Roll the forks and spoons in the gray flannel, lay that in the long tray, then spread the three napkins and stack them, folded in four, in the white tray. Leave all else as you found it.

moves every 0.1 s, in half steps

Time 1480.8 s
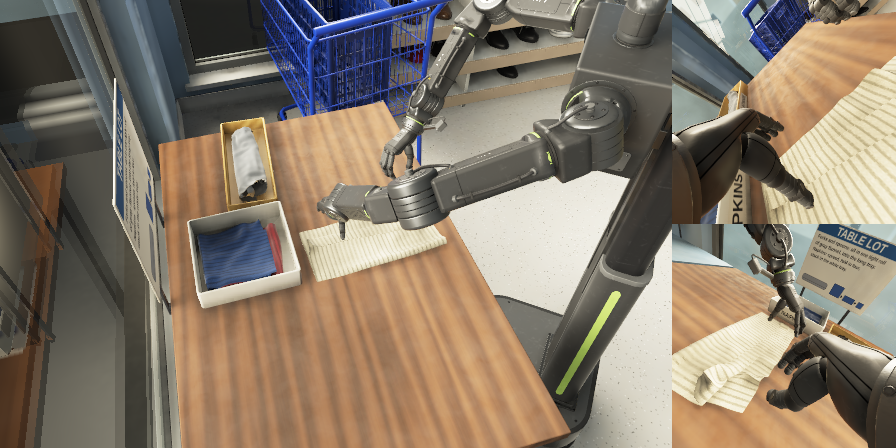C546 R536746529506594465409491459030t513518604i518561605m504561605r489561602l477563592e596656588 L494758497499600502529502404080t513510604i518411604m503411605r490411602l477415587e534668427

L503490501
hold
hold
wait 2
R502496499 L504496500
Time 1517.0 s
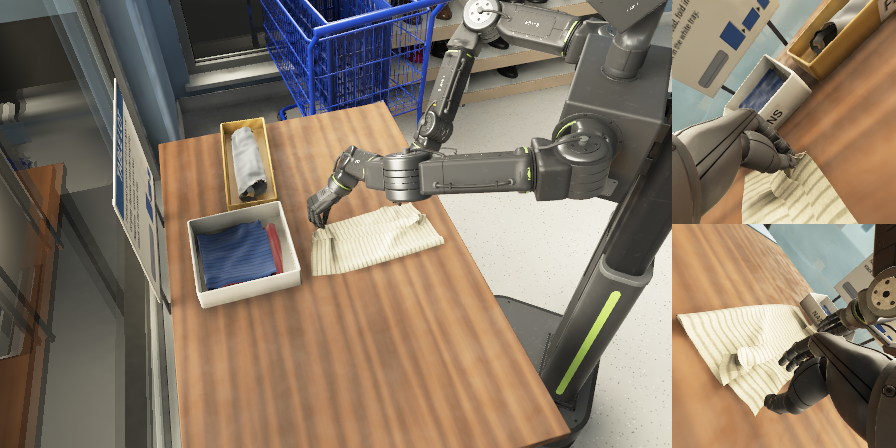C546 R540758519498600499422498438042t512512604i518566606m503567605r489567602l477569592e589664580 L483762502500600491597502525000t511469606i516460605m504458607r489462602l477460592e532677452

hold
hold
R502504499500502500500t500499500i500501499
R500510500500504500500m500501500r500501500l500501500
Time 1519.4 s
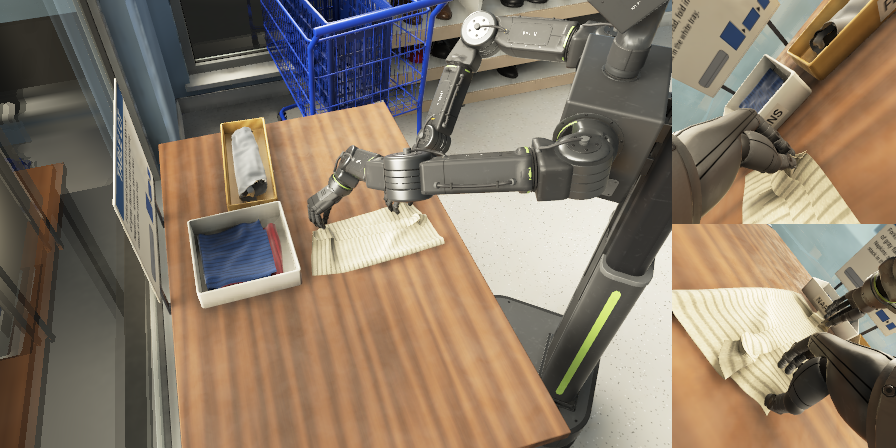C546 R539768520499600500418499443036t512513604i518561605m503561605r489561602l477565592e589674579 L483762502500600491597502525000t511469606i516460605m504458607r489462602l477460592e532678452

Rt500500501i500496500m500495500r500495500
Ri500496500m500495500r500495500l500496500
Ri500496500m500495500r500495500l500496500
Rt501501500m500495500r500495500l500496500
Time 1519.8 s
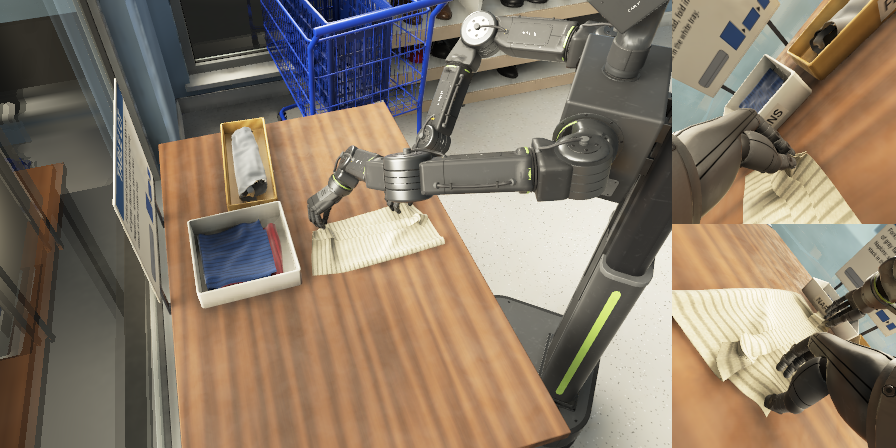C546 R538768519499600500418499443031t512512605i518556605m503555605r489555602l477560592e589674579 L483762502500600491597502525000t511469606i516460605m504458607r489462602l477460592e532678452

Ri500496501m500495500r500495500l500495500
Rm500495500r500495500l500495500
Ri500495500m500495500r500495500l500494500
Ri500493500m500494500r500495500l500494500
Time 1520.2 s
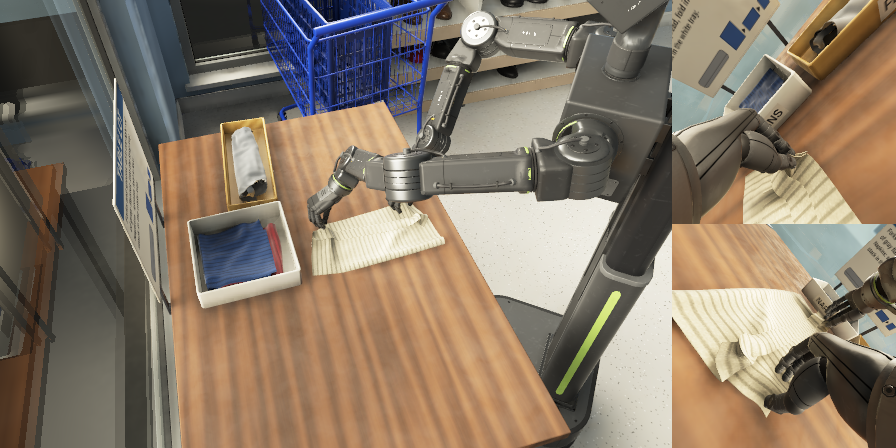C546 R538768519498600499418498443026t512511605i518552606m503549606r489548602l477553592e589674579 L483762502500600491597502525000t511469606i516460605m504458607r489462602l477460592e532678452

R503506501498500501500i500493500m500494500r500495500l500494500
Ri500493500m500494500r500495500l500494500
Ri500492499m500494500r500495500l500494500
Ri500492499m500494500r500495500l500494500
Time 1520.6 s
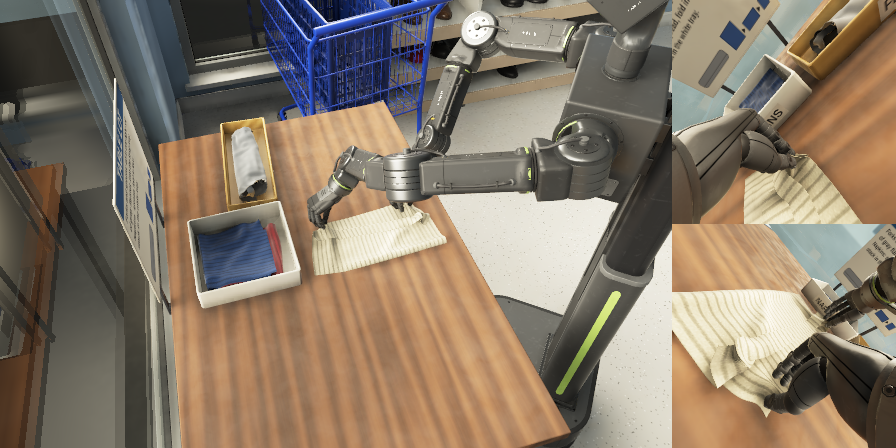C546 R538768519498600499418498443019t512511605i518544606m503543606r489543602l477547592e590674579 L483762502500600491597502525000t511469606i516459605m504458607r489462602l477460592e532678452

R503504501t500506500i499496499m500498500r500495500l500493500
Rt501518497i499494497m500497498 Li500512495
Rt502529493i498489495m501495497
Rt504534488i498485492m501492495
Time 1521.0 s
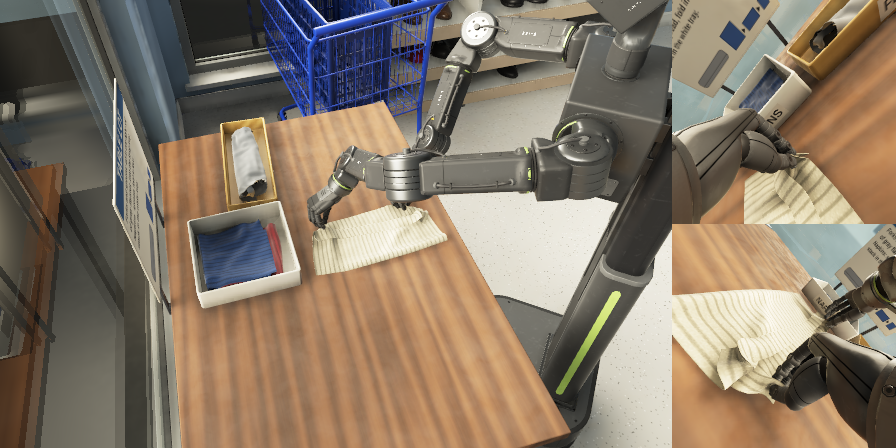C546 R538768520498600499418498443000t513524603i518536603m504538604r489538602l477540592e590675579 L483762502501600491597502525000t512469606i518460605m504458607r489462602l477460592e532678452

R502500499t503526490m501493497
Rt503527490i497487493m500492497 Li498511495
Rt503527489
Rt503528488
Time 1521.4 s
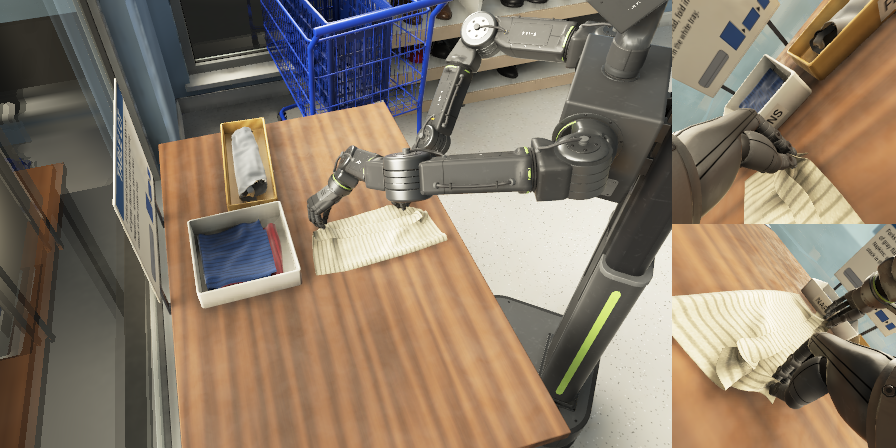C546 R538768520498600499418498443000t513525604i518537604m505537605r489538602l477540592e590675579 L483762502501600491597502525000t512469606i519460605m504457607r489462602l477460592e532677452

Rt503529488m500493496
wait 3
R503498501t503528489
R503496501t503526490i498487493m501494496
R503490501t502524491i498488494m501494497
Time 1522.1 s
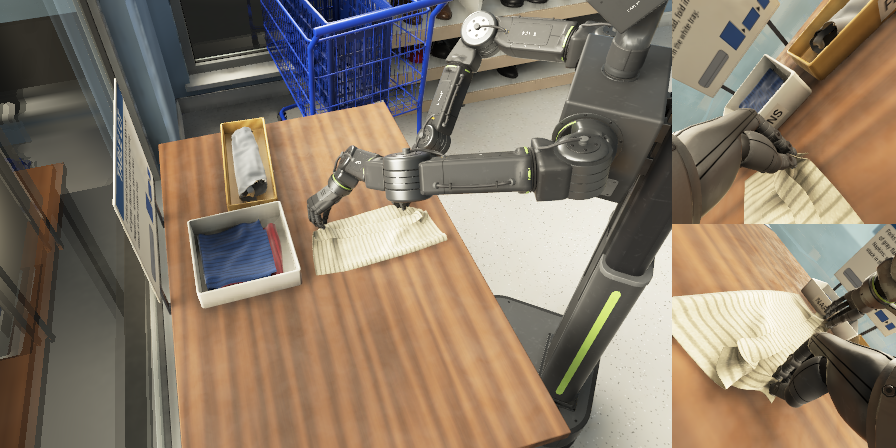C546 R538768520498600499418498443000t513526604i518538604m503537605r489538602l477540592e590675580 L483762502501600491597502525000t512469606i519460605m504457607r489462602l477460592e532677452

R502484499t502523491i498488494m501495497
R502480499t502522492i498489494
R504476499t502521492
R502476499i498489495
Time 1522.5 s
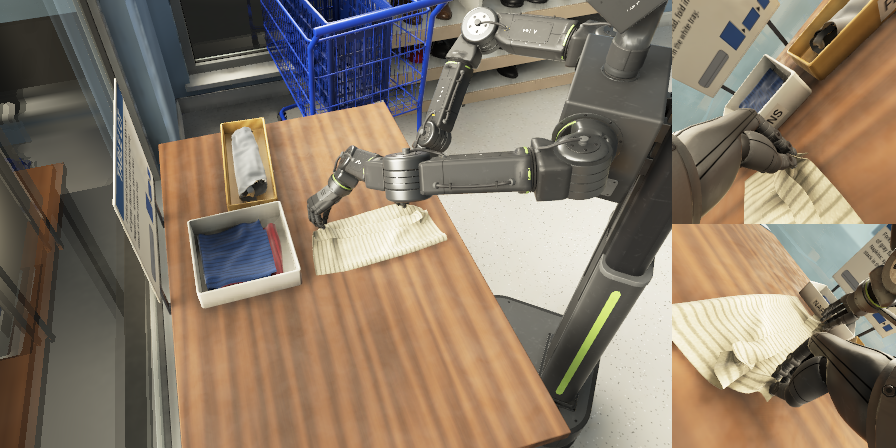C546 R538765520498600499418498443000t513526604i519538604m504538605r489538602l477540592e590672580 L483762502501600491597502525000t512469606i519460605m504457607r489462602l477460592e532677452

R502478499t502520493
R502484499i497490495
R503488501i498490495
hold
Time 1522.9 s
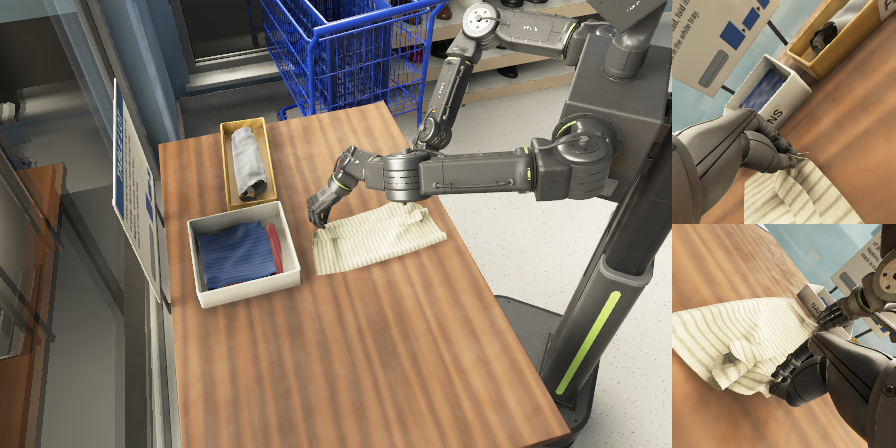C546 R538762520498600499418498443000t513526604i519538604m504538605r489538602l477540592e590670580 L483762502501600491597502525000t512469606i519460605m504457607r489462602l477460592e532677452

hold
R502498499
hold
Rt502519493
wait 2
R504496499 L502496499
R504492499 L501492497501502502500
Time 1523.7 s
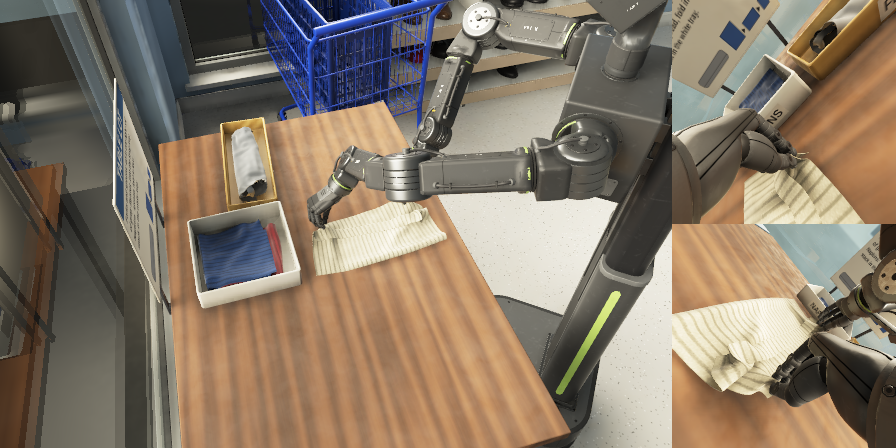C546 R538762519498600499418498443000t513526604i518538604m504538605r489538602l477540592e590669580 L483762502501600491597502525000t512469606i519460605m504457607r489462602l477460592e532677452

R506486498499502503500 L502486495501502504500
R507480495 L502478493500502506500
R510472494498504505500 L501472491500502506500
R510466492496504506500 L500466489501504508500e494474485
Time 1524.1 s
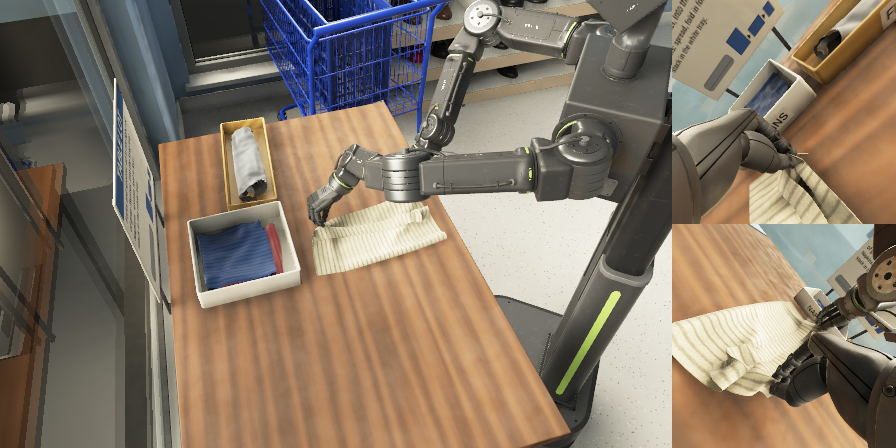C546 R539758519496600498417496444000t513526604i518538604m504538605r489538602l477540592e591668582 L482758501497600492597505524000t512469606i519460605m504457607r489462602l477460592e531675450

R512464491496504506500 L499464487501504508500
R512464493496504506500 L500464485501504508500
R512464493496504506500e509488512 L499464487501504508500
R510464494496504506500e509488512 L499464487503504507500
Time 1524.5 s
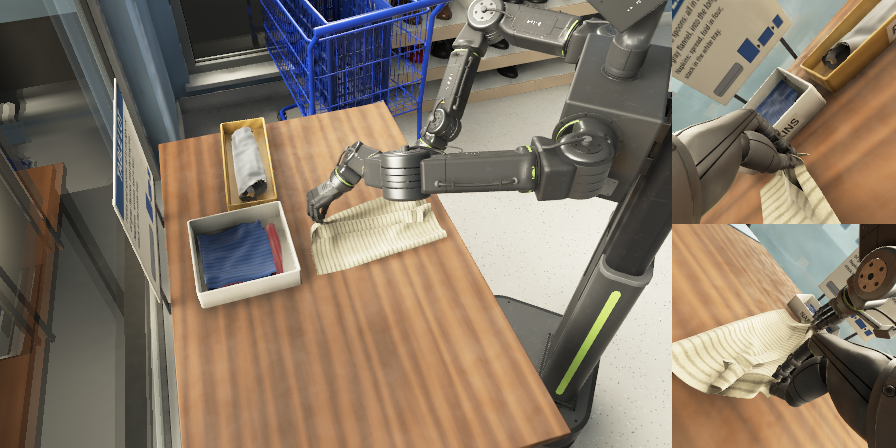C546 R541752517493600496416492446000t513526604i518538604m504538605r489538602l477540592e593667585 L482752499492599493597509521000t512469606i519460605m504457607r489462602l477460592e530671446

R510464492496504506500 L499464487502504510500
R512464491496504506500 L499464487502504510500
R512464493498506505500 L499464487502504510500
R512464493498506505500 L499464487501504508500
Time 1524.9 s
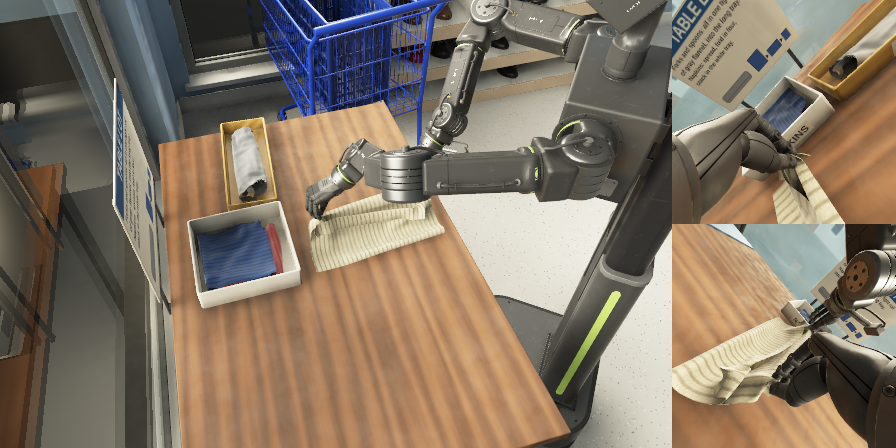C546 R542746516489599494415488449000t513526604i518539604m504538605r489538602l477540592e595666587 L481747497487599495597514519000t512470606i519460605m504458607r489462602l477460592e529667442

R512464493496504506500 L499462486501504508500
R512464493496504506500 L499464486501504508500e500476478
R512468493 L497466486501504508500e500478483
R512472493497504503500 L497470488501504508500
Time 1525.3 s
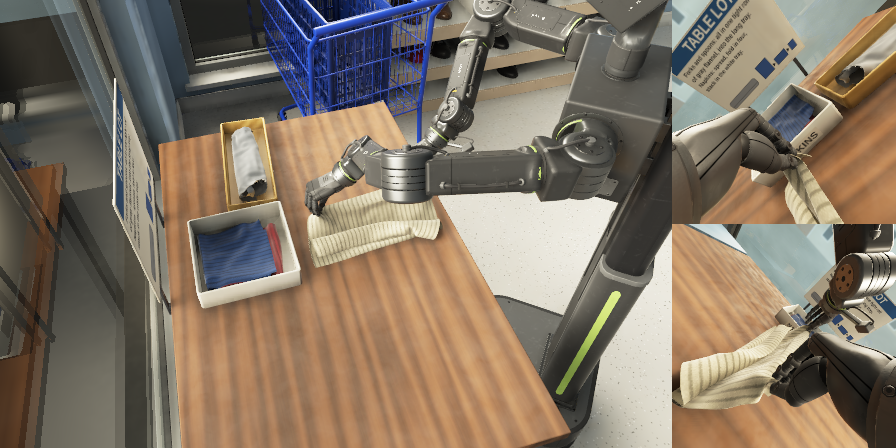C546 R543741515486599493414484451000t512527604i518539604m504540606r489539603l477540592e597665589 L481741495482598496597518517000t512471606i519461605m504459606r489462602l477460592e529663438

R511478496 L498476490
R509484496 L497482493502502506500
R506490498498502501500
hold
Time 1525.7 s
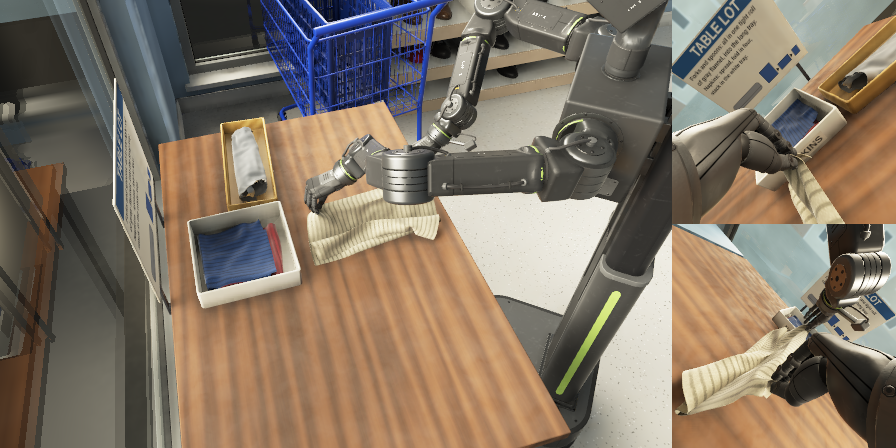C546 R544738514485598492414483452000t512528604i518539604m504542607r489539603l477540592e598664590 L481738494480598497597520516000t512471606i519461605m504459606r489462602l477460592e529662435

hold
hold
R507496502 L499494498
R507486502e497480499 L499482498e498486505
R506466500e497462499 L499464498e498466507
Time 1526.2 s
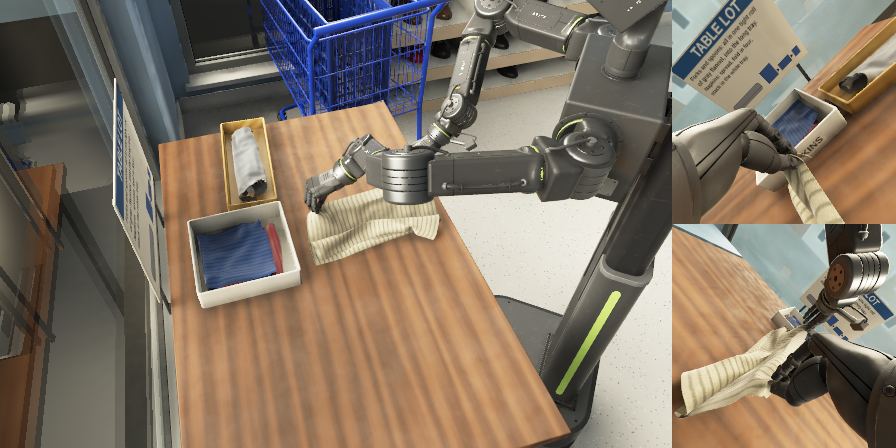C546 R544737514484598491414482453000t512528604i518539604m504542607r489539603l477540592e598663590 L481738494480598497597520516000t512471606i519461605m504459606r489462602l477460592e529661435

R506448500e497444499 L499446496e500452504
R506440500e500440500 L499440496e500448500
R506444500e500444500 L499440496e498450501
R504444500e500444500 L499442498e499450503
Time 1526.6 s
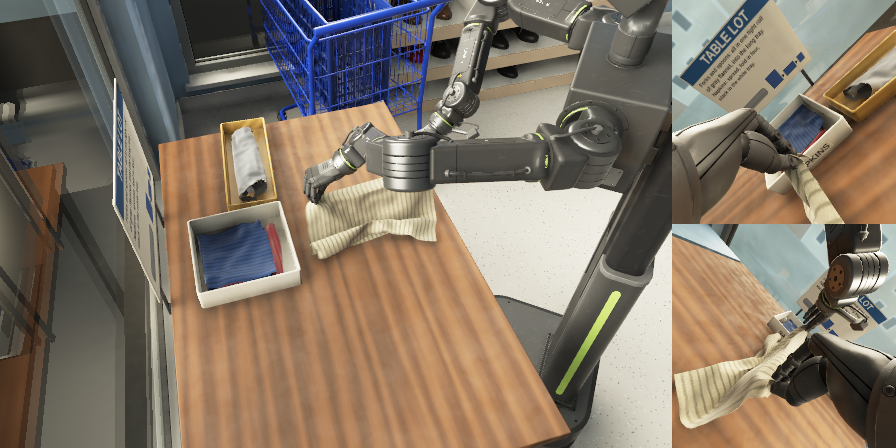C546 R544728514484598491414482453000t512528604i518539604m504542607r489539603l477540592e598654590 L481729494480598497597520516000t512471606i519461605m504459606r489462602l477460592e529652435

R504448500e499446498 L499446498e500448504
R504458500e497452499 L497456499e498452507
R506476500e497468497
R506490500e500490500 L499488498
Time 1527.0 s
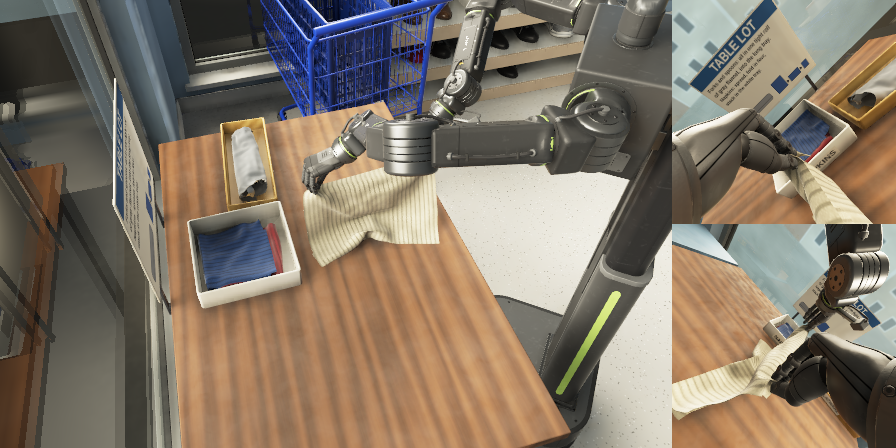C546 R544721514484598491414482453000t512528604i518539604m504542607r489539603l477540592e598646590 L481721494480598497597520516000t512471606i519461605m504459606r489462602l477460592e529644435

Re500498500
hold
hold
hold
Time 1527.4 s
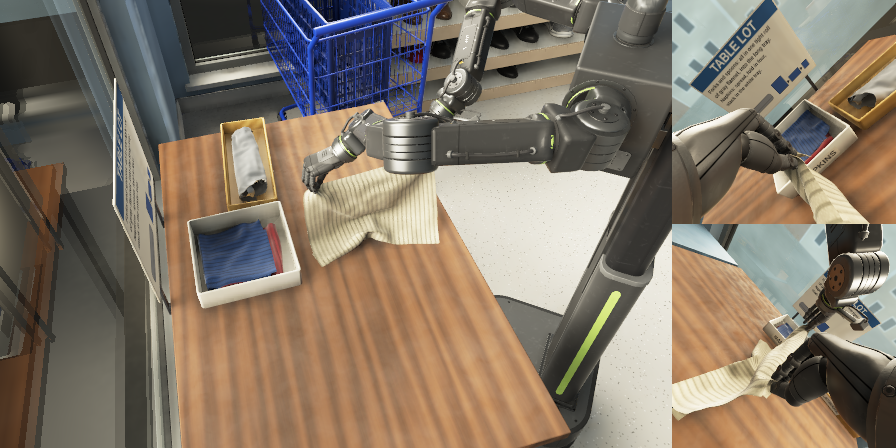C546 R544721514484598491414482453000t512528604i518539604m504542607r489539603l477540592e598646590 L481721494480598497597520516000t512471606i519461605m504459606r489462602l477460592e529644435

R506496500 L499494498499500503500
R507492502500500500500 L498490501
R505482502499500503500 L499480503498504505500
R506474504 L500472504498506505500
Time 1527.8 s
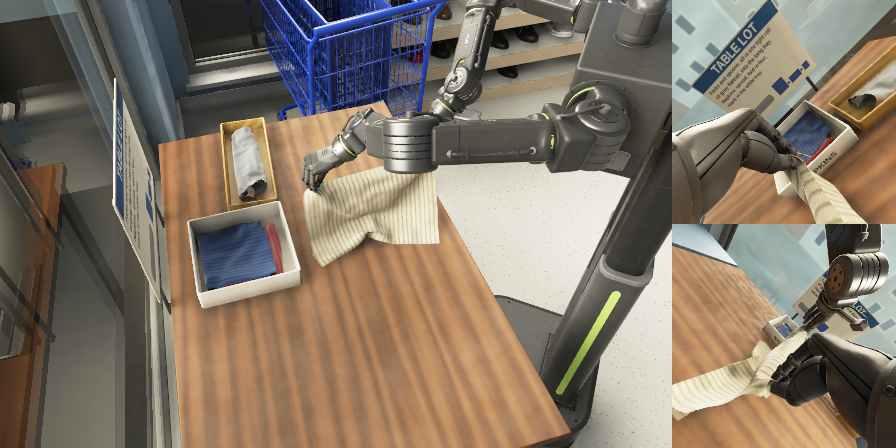C546 R544719514484598491414482453000t512528604i518539604m504542607r489539603l477540592e598646590 L481720494479598497597521515000t512471606i519461605m504459606r489462602l477460592e529643435

R507466506498502505500 L500464506498508507500
R507460506498502505500 L501458508499508509500
R507456506496502506500 L500454511499510509500
R505456507496502506500 L500452511499510509500
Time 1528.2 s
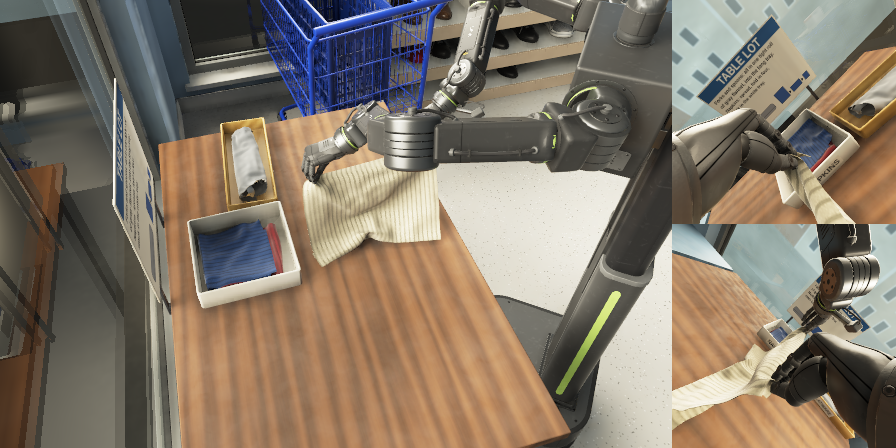C546 R544713515480598490414478454000t512528604i518539604m504542607r489539603l477540592e600643593 L481713496475597498596525511000t512471606i519461605m504459606r489462602l477460592e530641434

R505456507496502506500 L501454513499510509500e502476499
R505456507496502506500 L501454513497510510500
R505454507496502506500 L501452513497510510500
R505454507496502506500e518472512 L501454513497510510500
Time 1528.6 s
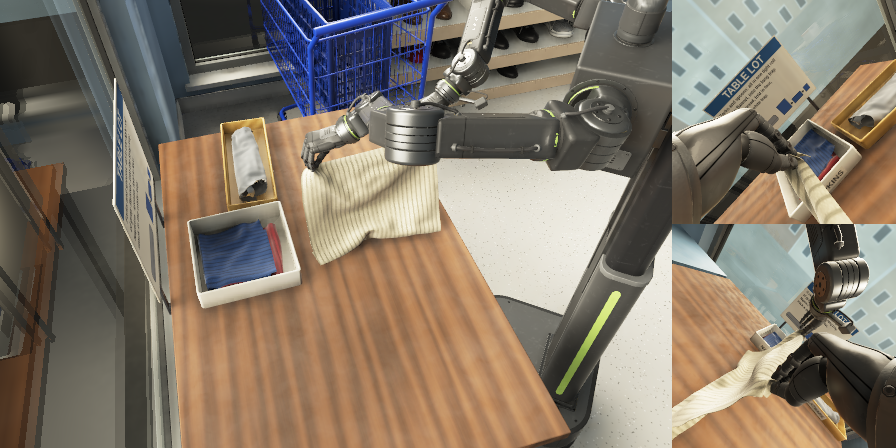C546 R544706516477596488414474456000t512528604i518539604m504542607r489538603l477540592e603640595 L481706498471596498595529505000t512471606i519461605m504459606r489462602l477460592e530636433

R504456509498502505500 L501454513499508509500
R504458511498502505500 L500456515499508509500
R502460516498502505500 L497456519499508509500e502480506
R500462522498502505500 L496460523499510509500e501478514
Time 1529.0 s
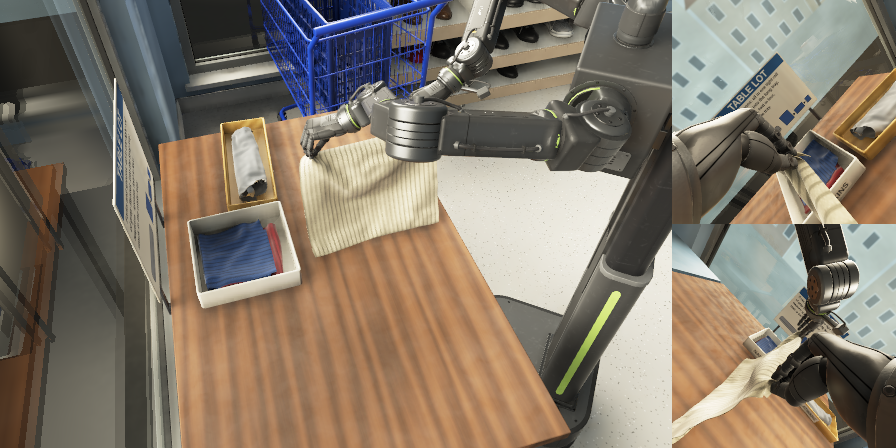C546 R544699518473595487415470457000t512528604i518539604m504541607r489538602l477540592e606636597 L480699501466594500594534500000t512471606i519461605m504459606r489462602l477460592e531634433

R498464527498500505500 L495464526501508508500e501482514
R497466529498500505500 L495466530501508508500
R495466532498500505500 L493468531500508506500
R495468532498500505500 L491466532500508506500
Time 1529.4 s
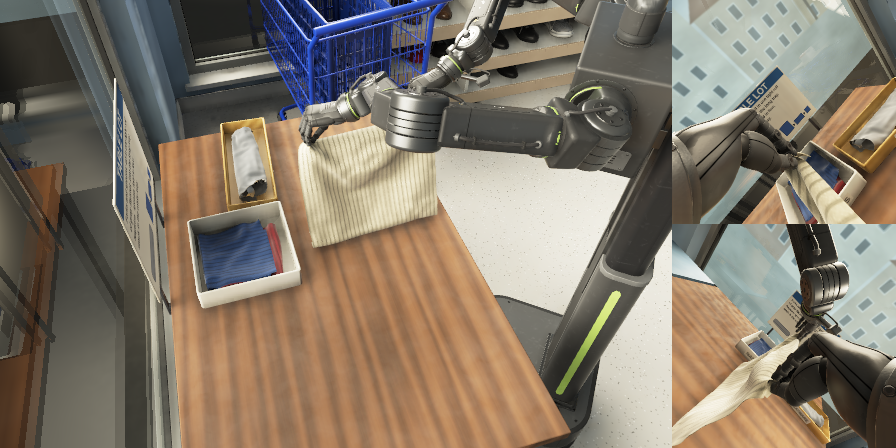C546 R542693522470594485416467458000t512528604i518539604m504541607r489538602l477540592e611633599 L480693506462593502593538496000t512471606i519461605m504459606r489462602l477460592e531631435

R495468532498500505500 L491466532500508506500
R495468532497500503500 L494466533500508506500
R496466534497500503500 L493466531501508508500
R495468532497500503500 L493466531501508508500
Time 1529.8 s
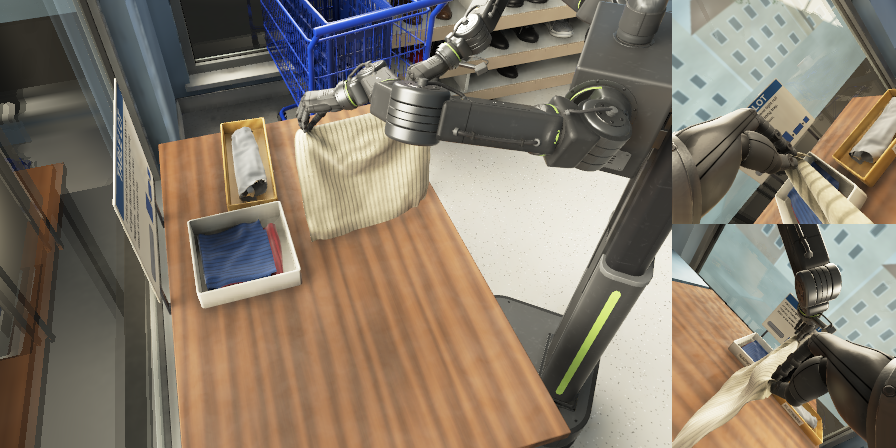C546 R541688528468593484417464458000t512528604i518539604m504541607r489538602l477540592e616630602 L478688511460591504591541491000t512471606i519461605m504459606r489462602l477460592e531629438

R495466532498500505500 L493466531501508508500
R495468532498500505500 L493468531500508506500
R495466532498500505500 L493468531500508506500e503488523
R495468532 L493468531500508506500e503486525
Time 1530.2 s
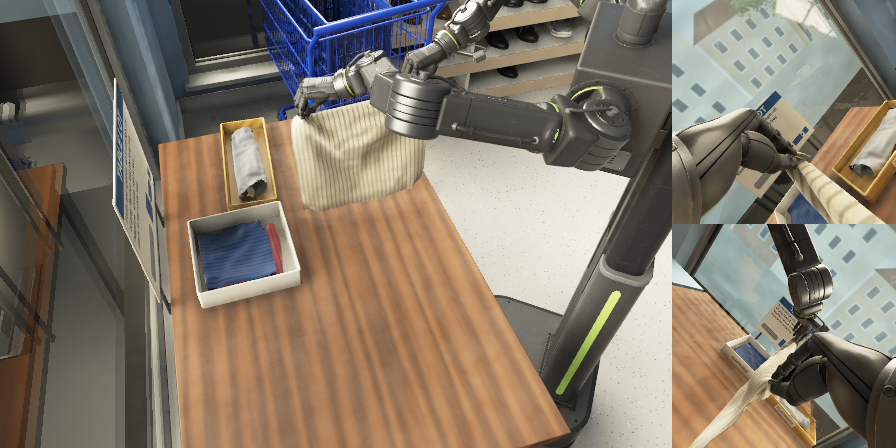C546 R540682533465592482418461459000t512528604i518539604m504541607r489538602l477540592e622627603 L477683517457590506589544488000t512471606i519461605m504459606r489462602l477460592e531628440

R495470530497500503500 L492468529500506506500
R495472526 L495472526500506506500
R499480520499500503500 L497480519
R501484513 L496486512501504504500
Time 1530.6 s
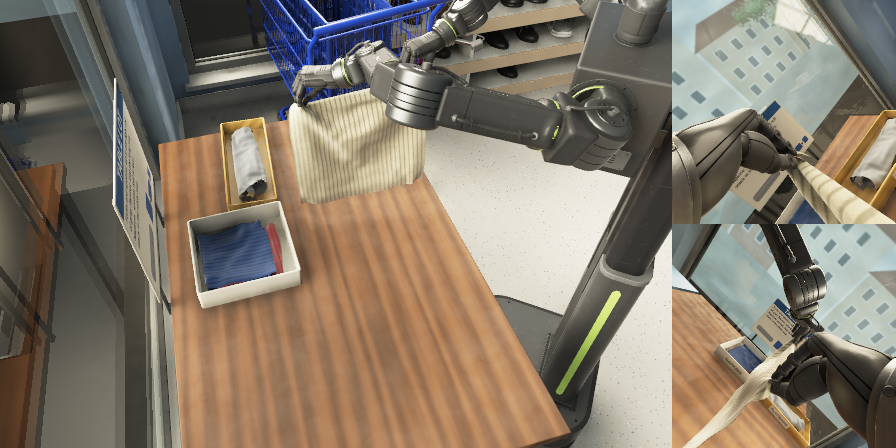C546 R539678538463591481419459459000t512528604i518539604m504541607r489538602l477540592e625623604 L476678521454589507587546485000t512471606i518461604m504459606r489462602l477460592e532625443

R500492506 L498492505
hold
hold
L499498498
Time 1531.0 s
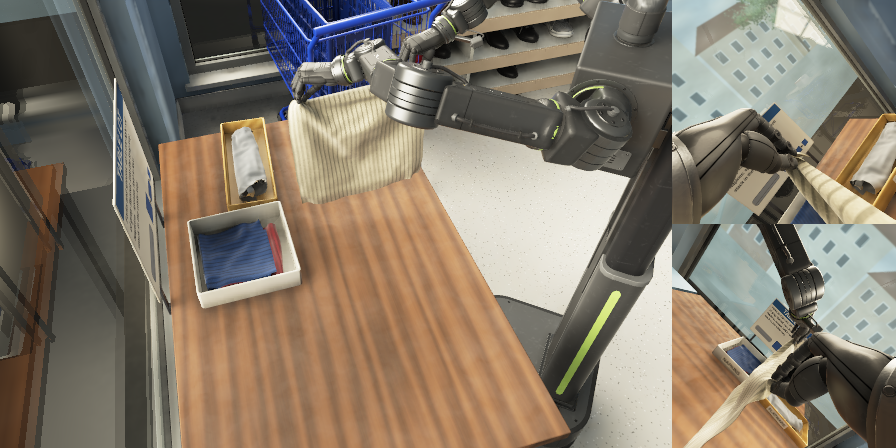C546 R538677538463591481419458459000t512528604i518539604m504541607r489538602l477540592e626623604 L476677522454588508587547484000t512471606i518461604m504459606r489462602l477460592e532625444

hold
hold
hold
hold
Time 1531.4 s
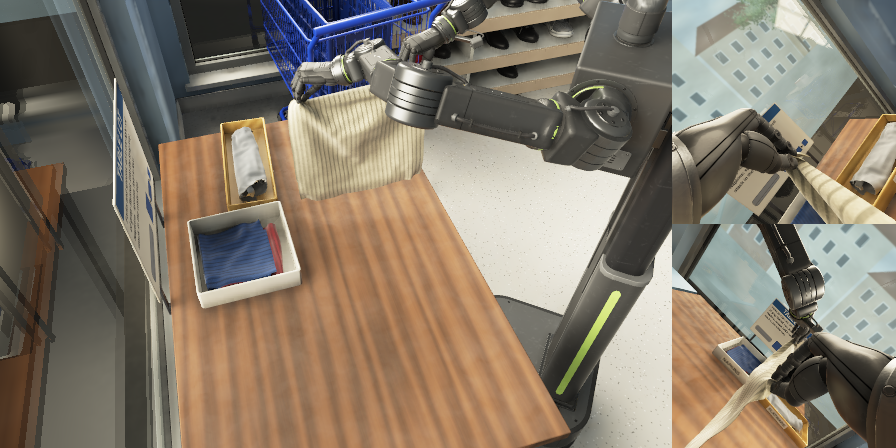C546 R538677539463591481419458459000t512528604i518539604m504541607r489538602l477540592e626623604 L475677522454588508587547484000t512471606i518461604m504459606r489462602l477460592e532625444

hold
hold
hold
hold
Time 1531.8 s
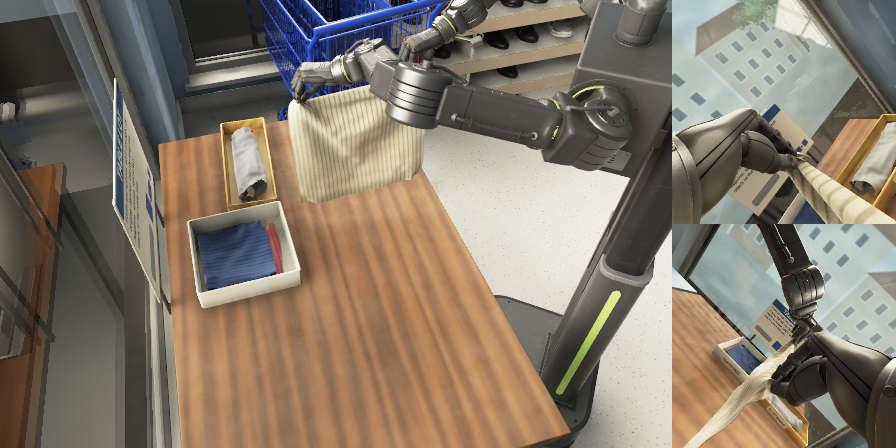C546 R538677538463591481419458459000t512528604i518539604m504541607r489538602l477540592e626623604 L475677522454588508587547484000t512471606i518461604m504459606r489462602l477460592e532625444

hold
hold
hold
hold
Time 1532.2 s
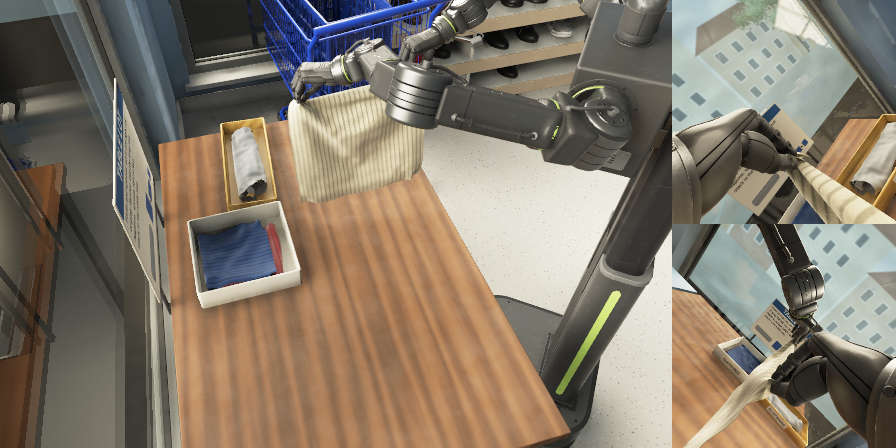C546 R538677538463591481419458459000t512528604i518539604m504541607r489538602l477540592e626623604 L475677522454588508587547484000t512471606i518461604m504459606r489462602l477460592e532625444

hold
hold
hold
R503502501 L500502500
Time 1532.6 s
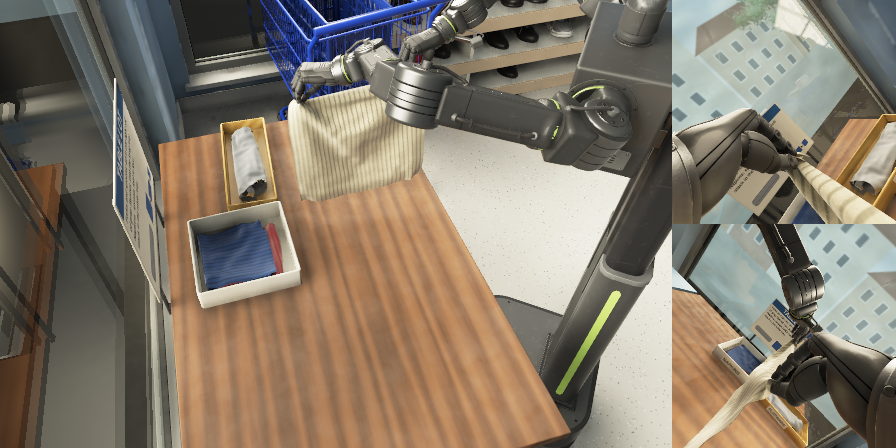C546 R538677538463591481419458459000t512528604i518539604m504541607r489538602l477540592e626623604 L475677522454588508587547484000t512471606i518461604m504459606r489462602l477460592e532625444

R502504506 L499504503
R502508510 L497508508
R500512515 L496512512
R498516518 L494516517
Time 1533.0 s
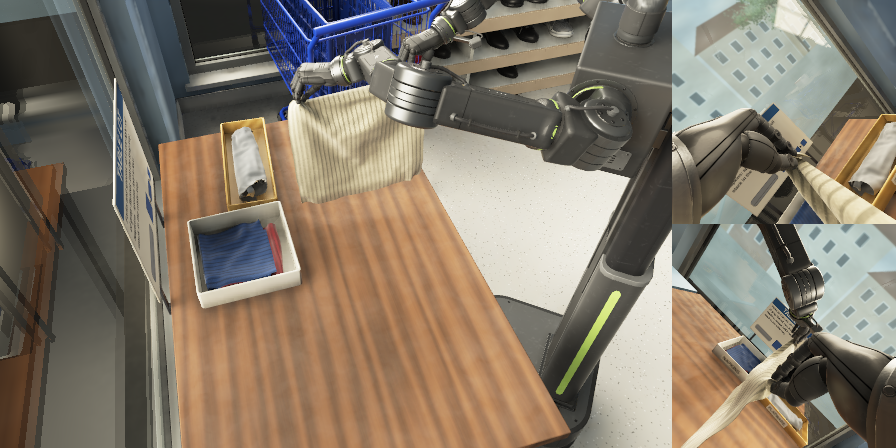C546 R538678540463591481419458459000t512528604i518539604m504541607r489538602l477540592e626623604 L475678524454588508587547484000t512471606i518461604m504459606r489462602l477460592e532626445

R498518522 L495518521
R499520524 L494520522
R499522524 L494522522
R499522520 L494522517
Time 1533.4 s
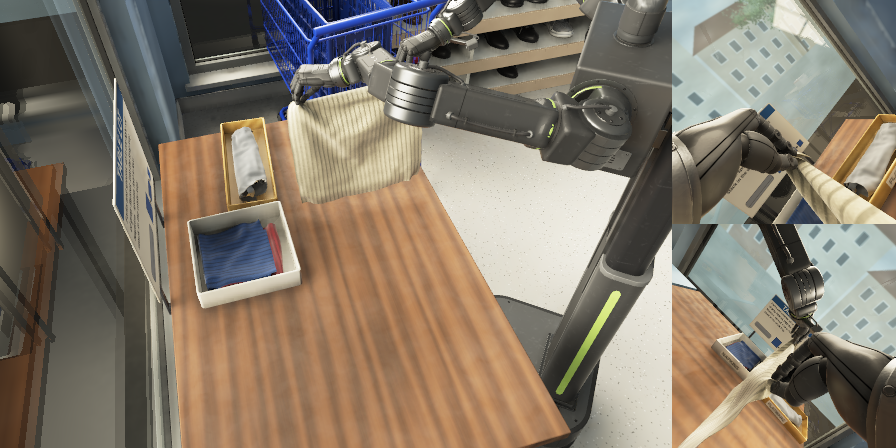C546 R537682544463591481419458459000t512528604i518539604m504541607r489538602l477540592e627625605 L474682528454588508587547484000t512471606i518461604m504459606r489462602l477460592e532629449

R499522513 L494520513
R501522504 L499520503
R504522494 L501522491
R508522482e490522502 L503522480
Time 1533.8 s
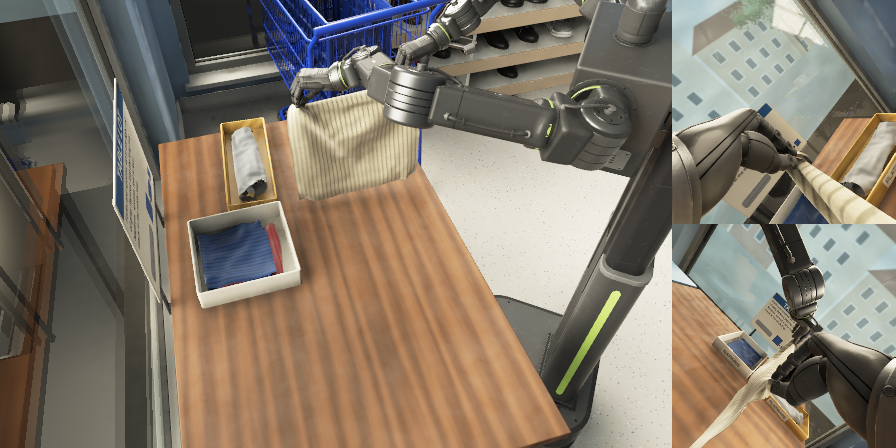C546 R537686545463591481419458459000t512528604i518539604m504541607r489538602l477540592e627629606 L474685529454588508587547484000t512471606i518461604m504459606r489462602l477460592e531631451

R509520475e487524501 L506522472e497506486
R512520470e485526500 L506522467
R512520465e482528498 L508520465
R515520462e482530498 L508518460
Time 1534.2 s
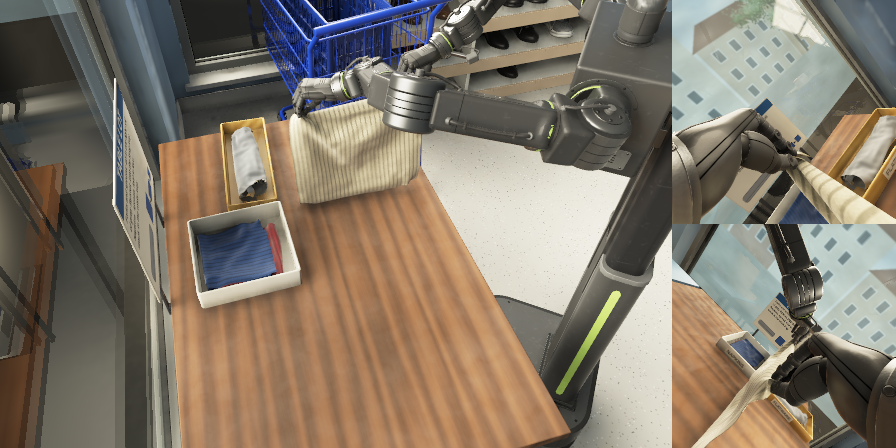C546 R538689540463591481419458459000t512528604i518539604m504541607r489538602l477540592e625633606 L475689524454588509587547484000t512471606i518461604m504459606r489462602l477460592e531632448

R514518458e479530495 L509516458
R515514457e478524494 L509514453
R516512453e476522492 L511514453
R516512453e476522492 L511514451
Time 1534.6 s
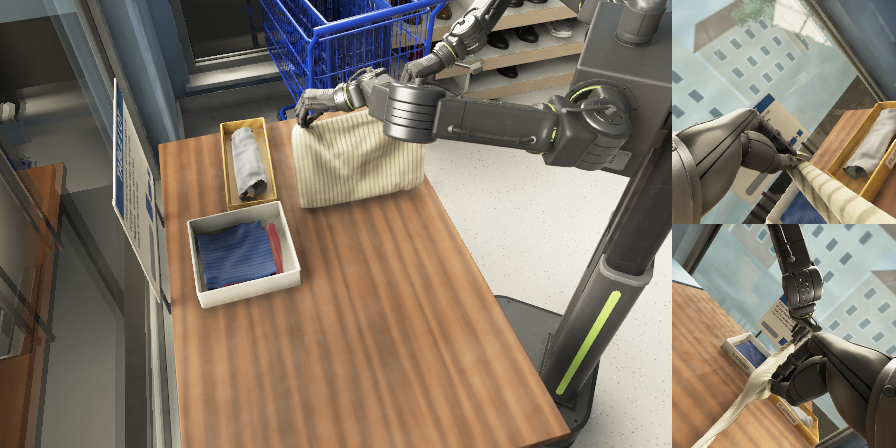C546 R540691533463591481419458459000t512528604i518539604m504541607r489538602l477540592e622637606 L477691517454588509587547484000t512471606i518461604m504459606r489462602l477460592e530632442

R517514450e472526489 L511514451
R516514453e471526488 L511512453
R516512453e471522488 L511512453
R518512452e471520488 L511512451
